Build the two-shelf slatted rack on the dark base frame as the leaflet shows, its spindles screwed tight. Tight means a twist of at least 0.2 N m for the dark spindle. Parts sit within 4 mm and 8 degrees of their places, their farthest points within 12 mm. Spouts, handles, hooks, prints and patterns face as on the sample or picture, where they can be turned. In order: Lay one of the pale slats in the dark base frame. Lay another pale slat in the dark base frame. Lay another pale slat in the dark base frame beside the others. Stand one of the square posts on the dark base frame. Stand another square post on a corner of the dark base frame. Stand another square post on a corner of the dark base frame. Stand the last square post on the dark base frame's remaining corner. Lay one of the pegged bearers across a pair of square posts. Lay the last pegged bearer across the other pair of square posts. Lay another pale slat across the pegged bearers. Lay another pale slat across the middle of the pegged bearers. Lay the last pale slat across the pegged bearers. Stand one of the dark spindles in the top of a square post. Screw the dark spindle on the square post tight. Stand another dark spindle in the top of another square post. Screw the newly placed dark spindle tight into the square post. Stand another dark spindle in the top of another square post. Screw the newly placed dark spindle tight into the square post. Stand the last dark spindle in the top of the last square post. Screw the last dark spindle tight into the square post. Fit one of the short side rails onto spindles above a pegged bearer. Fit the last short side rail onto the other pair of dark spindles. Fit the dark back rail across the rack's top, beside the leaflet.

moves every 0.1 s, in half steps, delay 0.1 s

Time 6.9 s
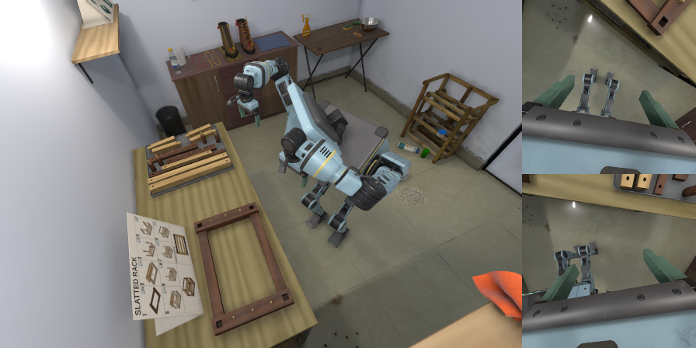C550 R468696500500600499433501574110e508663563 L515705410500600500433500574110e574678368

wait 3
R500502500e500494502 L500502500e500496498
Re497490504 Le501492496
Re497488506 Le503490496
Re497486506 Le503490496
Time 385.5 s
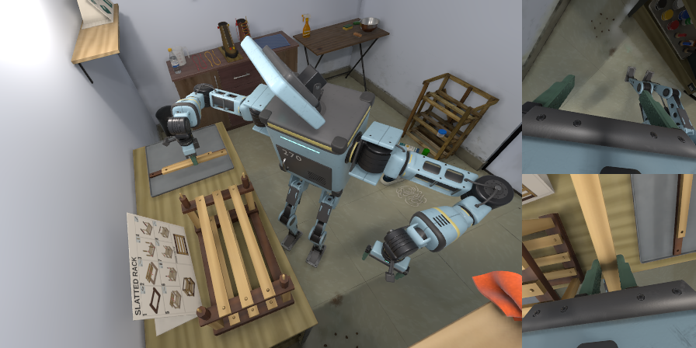C550 R405702440500600501466499594027e413664514 L589740325500600500420500560110e659670356

R561424409e460484384
R563428409e470470382
R561426411498502500500e485442392
R561438413e499422407
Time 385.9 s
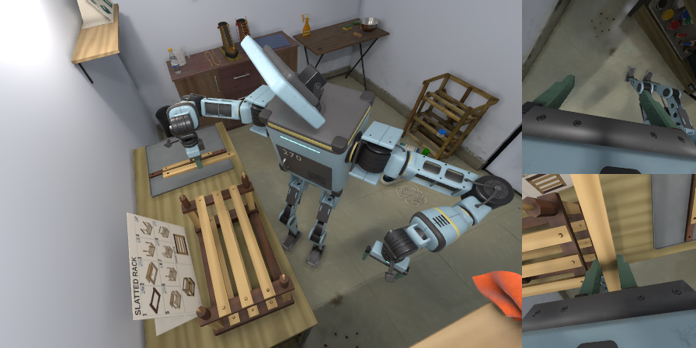C550 R418686420500600501467499594027e404660489 L589740325500600500420500560110e659670356

R560458416e509420416
R547502433498502498500e512446441
R532546452e504490462
R514564476e497518483
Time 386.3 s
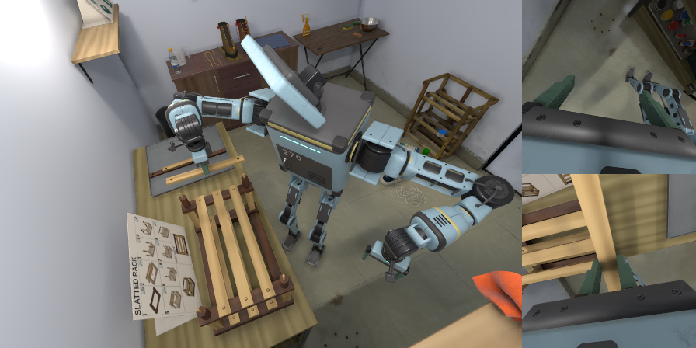C550 R431679401501600501468500595027e405645470 L590740325500600500420500560110e659669356

R503552492
R500528500
hold
hold
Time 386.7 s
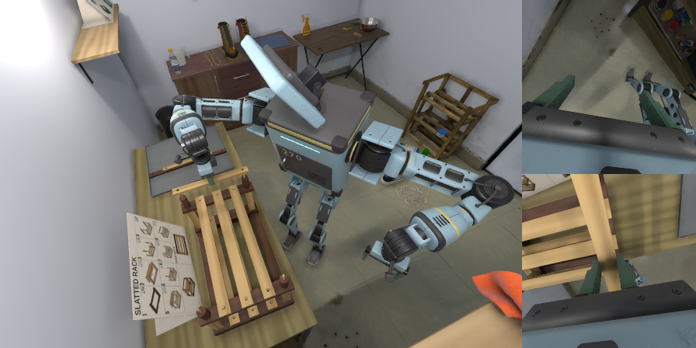C550 R432688399501600500468500595027e405648469 L589740325500600500420500560110e659670356

hold
R500506502
R500510502
R500512502
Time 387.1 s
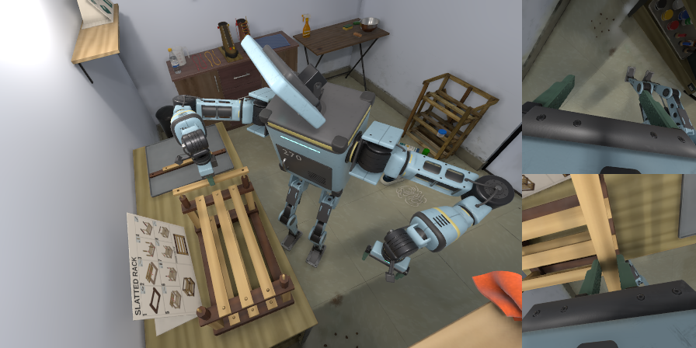C550 R433689399501600500468500595027e405648470 L589740325500600500420500560110e659669356

R500514500
R500516500
R500516500
hold
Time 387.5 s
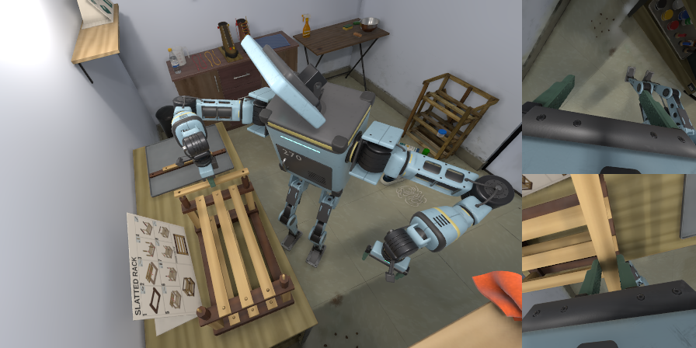C550 R433692399501600500468501595027e404650470 L589740325500600500420500560110e659669356

R500506502
hold
hold
R500514500
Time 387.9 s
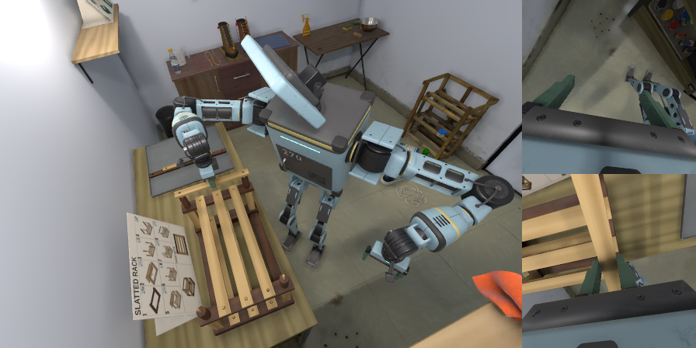C550 R432693399501600500468500595027e404650470 L589740325500600500420500560110e659670356

R500526498
R500532500
R500530500
R500538500
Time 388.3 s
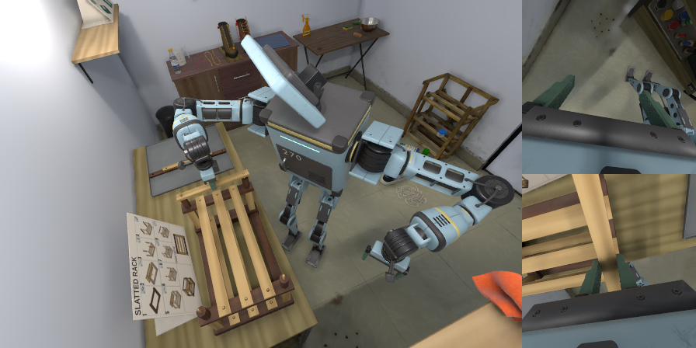C550 R433696399502600500468501595027e404651470 L589739325500600500420500560110e659669356

R500542500
R500536500
R500528502
R500518502
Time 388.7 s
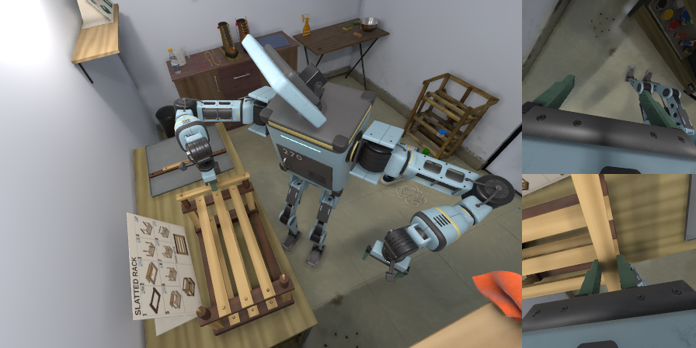C550 R433698399500600499468501595027e404652470 L590740325500600500420500560110e659669356

R500508502
R500506502
hold
hold
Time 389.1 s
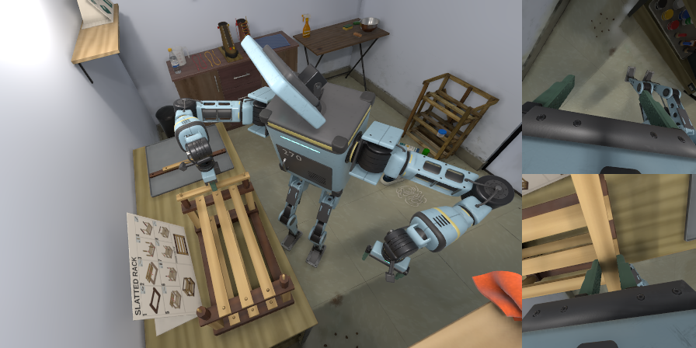C550 R433698399500600499468501595027e404653470 L589740325500600500420500560110e659670356

hold
R500504500500500498510
R500502500500500500517
hold
hold
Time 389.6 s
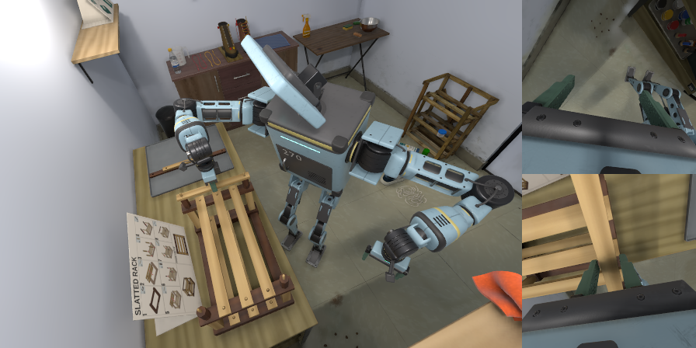C550 R433699399500600499468501595042e404653470 L589740325500600500420500560110e659670356

hold
R500496500
R495476503
R486456512e504476515
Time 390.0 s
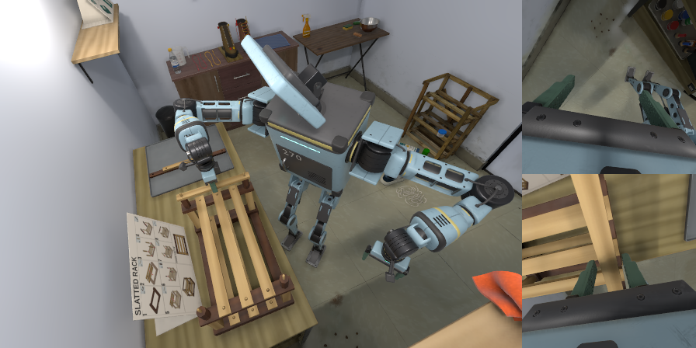C550 R433698399500600499468501595044e404653470 L589739325500600500420500560110e659670356

R458468534
R430492558
R411510575
R401518583502498500500
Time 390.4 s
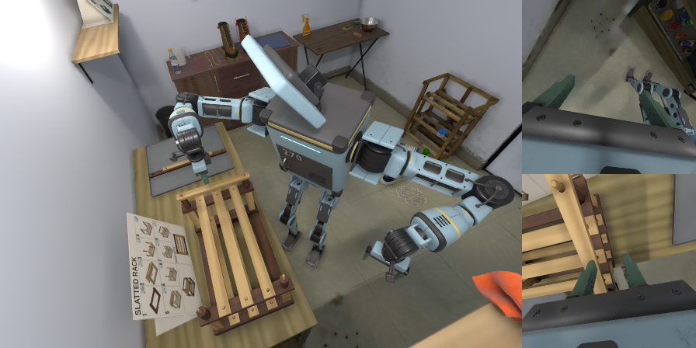C550 R422693408500600499468501595044e404651480 L589740325500600500420500560110e659669356

R403526588
R406532590500498500500
R412538591500498500500
R418544592
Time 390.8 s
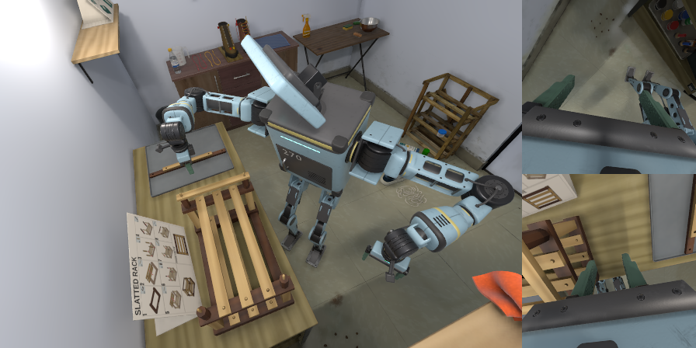C550 R401698428501600499467501594044e408658501 L589740325500600500420500560110e659669356

R422550593502498500500
R426556595
R434564597
R440568596500498500500
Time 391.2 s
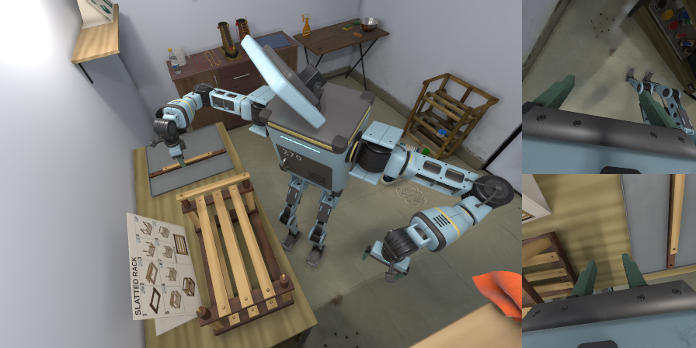C550 R384710449500600500466500594044e415663517 L589740325500600500420500560110e659669356

R444572596e535516548 Le500500498
R448576595e529516543
R456582596e529510535
R460582595500498502500e524504528
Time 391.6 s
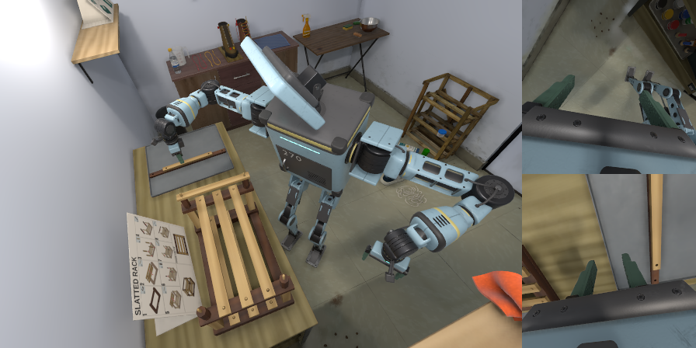C550 R373726470501600499465501594044e422666527 L589739325500600500420500560110e659669356

R467590594e515508519
R469588590
R472582585500500500500
R477578579
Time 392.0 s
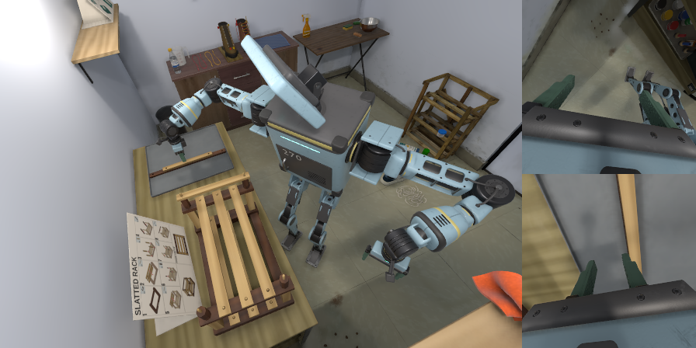C550 R366745491500600500464500593044e426667532 L589740325500600500420500560110e659669356

R483558558
R487538541
R493520519
hold
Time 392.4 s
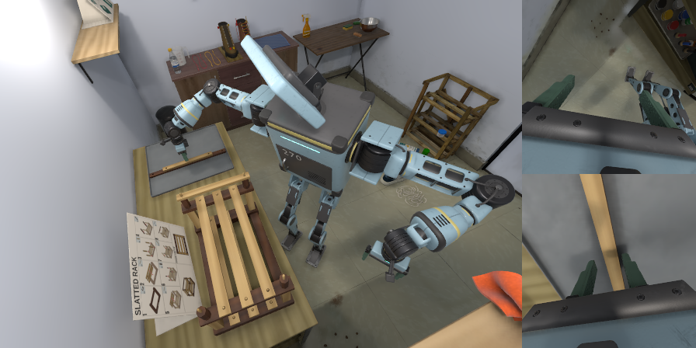C550 R362756503500600500464500593044e425668531 L589740325500600500420500560110e659669355

hold
hold
hold
hold
R500512500
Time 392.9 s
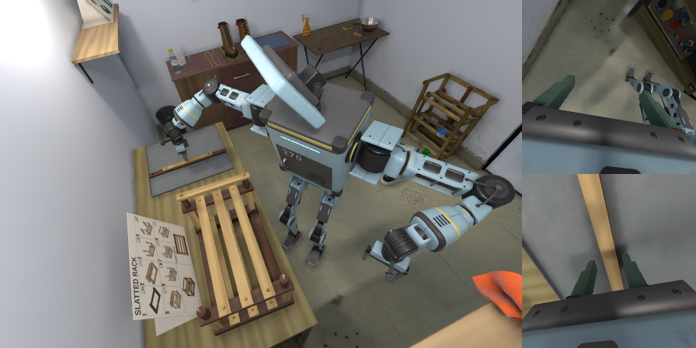C550 R362756502500600500464500593044e425668531 L589740325500600500420500560110e659669355

R502526500
R500534500
R500532502500500500490
R500526500
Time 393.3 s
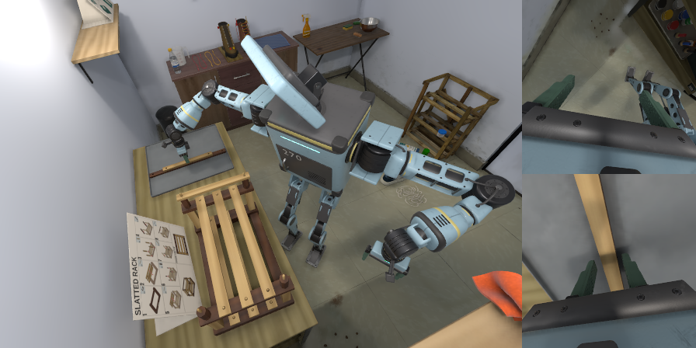C550 R362762503500600500464500593042e424668529 L589740325500600500420500560110e659669355

R500518500
R500508500
hold
R500500500
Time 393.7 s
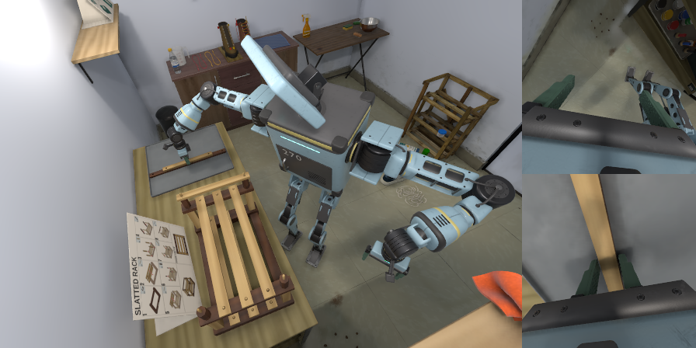C550 R362765503500600500464500593034e422668527 L589740325500600500420500560110e659669355

R500500500500500500466
hold
hold
hold
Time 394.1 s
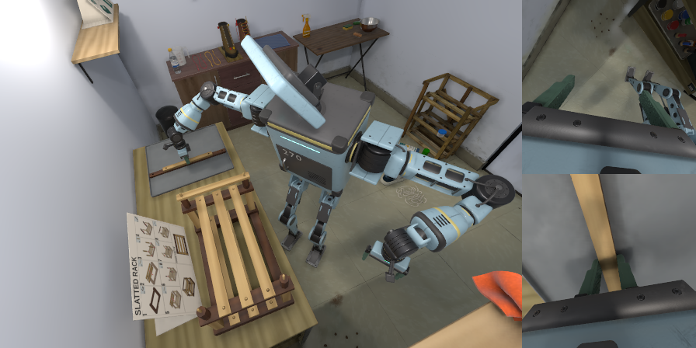C550 R362765503500600500464500593027e422668527 L589740325500600500420500560110e659669355

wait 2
R501470494
R505438485500502500500
R515418458500506500500
R523412431500508500500e514502516
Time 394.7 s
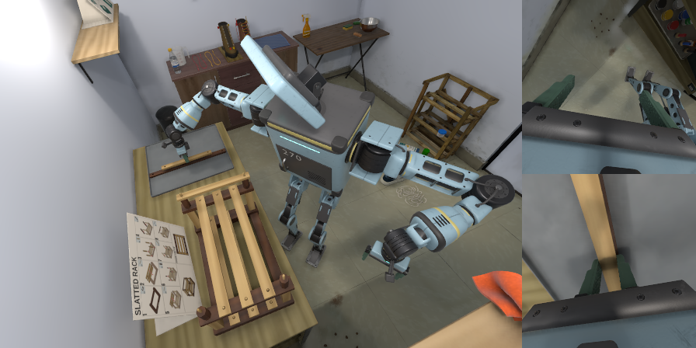C550 R363759501500600500465500594027e424667530 L589740325500600500420500560110e659669355

R526410413500508500500
R529412409500510500500
R531414408500510500500
R531414408500510498500
